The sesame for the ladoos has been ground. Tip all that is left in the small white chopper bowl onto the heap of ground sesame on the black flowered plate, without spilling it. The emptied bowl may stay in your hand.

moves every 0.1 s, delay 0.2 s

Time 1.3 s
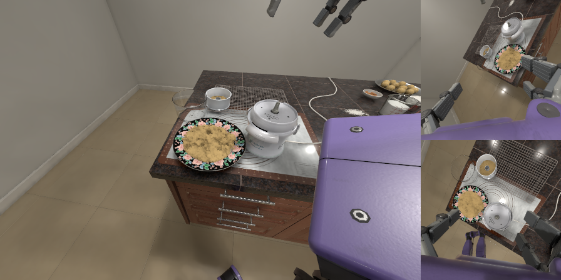C546 R551511352478596520597520512128e617493288 L446502293545560566551544426128e374517203

hold
R500503500e498496494 L500503501e499506504
R499511501e495492485 L499511501e498518511
R499519501e492494480 L499520501e497529514
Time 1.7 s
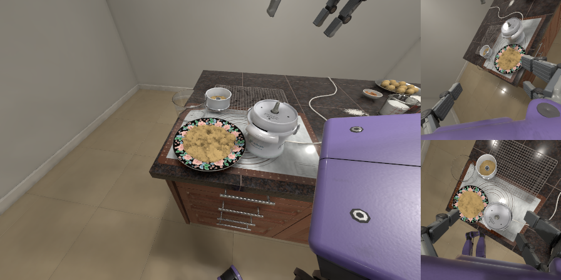C546 R551511352478596520597520512128e617493288 L446502293545560566551544426128e374517203

R499523500500500500500e491499480 L499524501e497532513
R500524500e491502482 L500524500e497531512
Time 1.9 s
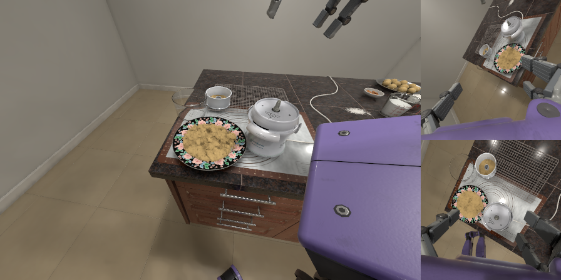C546 R551512352478596519597520512128e616488284 L447502293545560566551544426128e374518204

R501522499e492504484 L501522499e498528510
R501517499e492505486 L501517499e498523510
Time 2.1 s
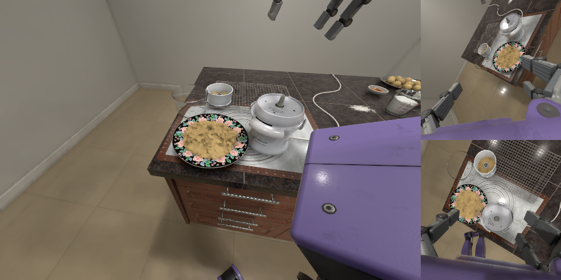C546 R552512351478596519597520512128e615483279 L447503292545560566551544426128e374520206

R501508499e494506491 L501508499e499516511
Re497503496 Le500506507
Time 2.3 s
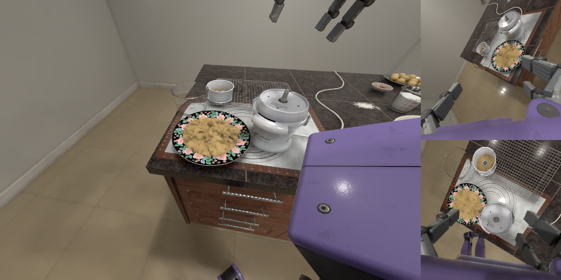C546 R552513350478596519597520512128e614480274 L448504291545560566551544426128e374522207

hold
hold
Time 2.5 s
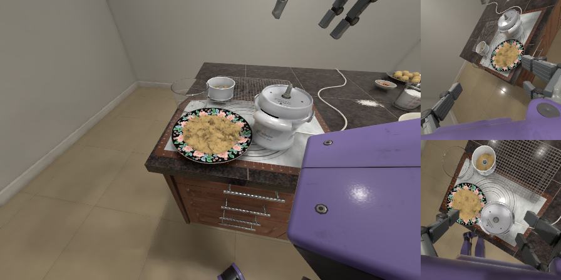C546 R553511349478596520597520512128e613478271 L449501290545560567551544426128e374523209

hold
L501501501500500500460
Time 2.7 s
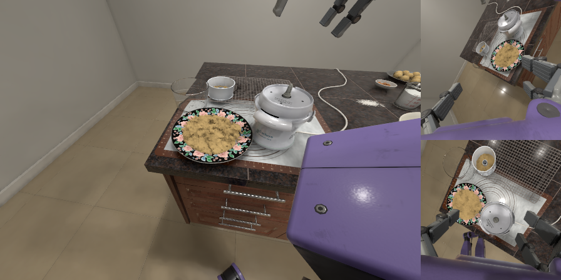C546 R553511349478596520597520512128e612478271 L449501290545560567551544426128e374523209

L506501504499499500460
L512500510498499499460
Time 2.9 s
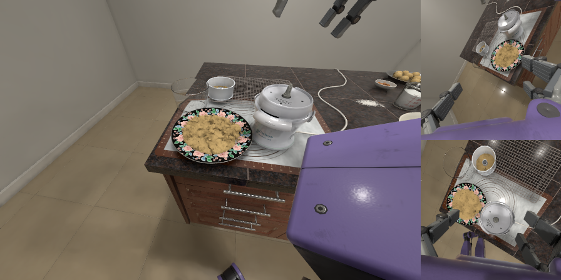C546 R553511349478596520597520512128e612478271 L449501290545560567551544426128e374523209

L523501519497498498460
L531503528496497498460
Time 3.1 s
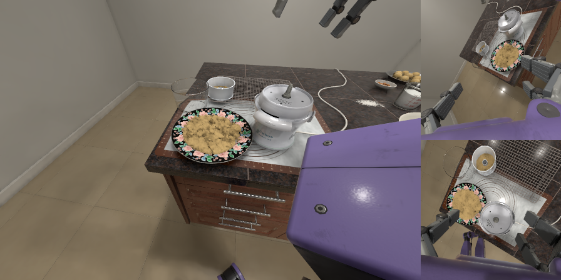C546 R553511349478596520597520512128e613478271 L451502291544560566552543426122e375522211

L535505534495496498460
L534507536495496498460
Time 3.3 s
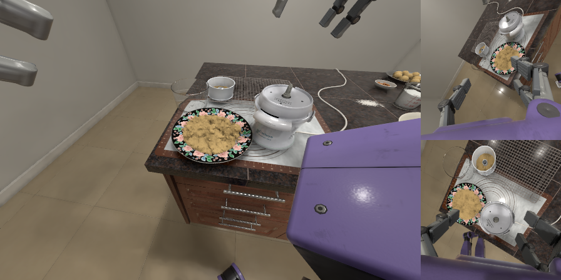C546 R553511349478596520597520512128e613478271 L456502296544561565554540426088e376520217

L533509537495496498460
L531512538496496497461
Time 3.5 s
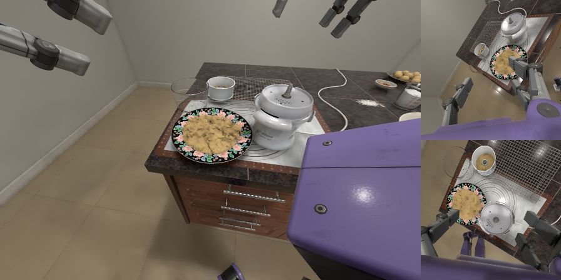C546 R553511349478596520597520512128e612478271 L464503304543564564557536426086e379517228

L530514539496496497500
L528516539496496497500
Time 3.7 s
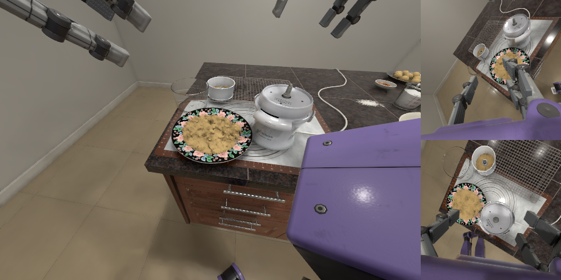C546 R553511349478596520597520512128e612478271 L471505312542566562559532426054e384514238

L527518539496496498500
L525520539496496498500
